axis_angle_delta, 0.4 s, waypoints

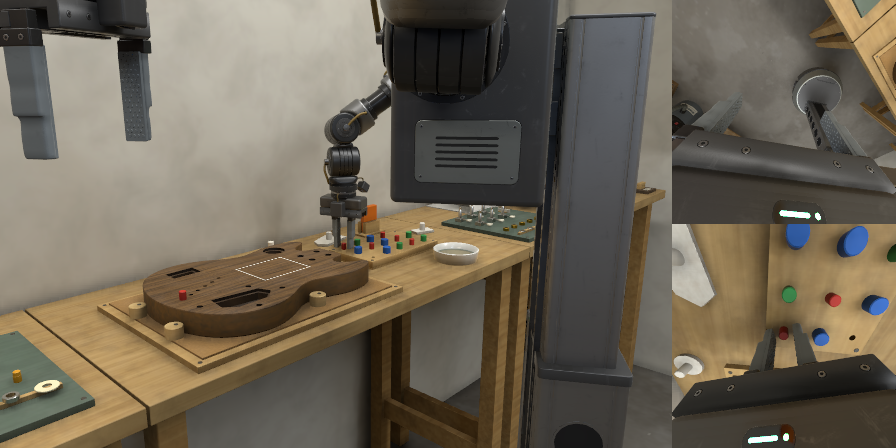R 352 -537 37, 0 0 -100, -98 21 0, 25. L 322 460 403, 0 0 -100, 0 -100 0, 110. Base. Camera 33 863 443, 23 -94 -24, -97 -23 -1

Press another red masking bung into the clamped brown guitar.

right position: 0.0 0.0 0.4; rotation: 0.84 -0.11 0.54 0.2; gripper: 0.0
left position: 0.0 0.0 0.0
base: 0.0 0.0 -0.1
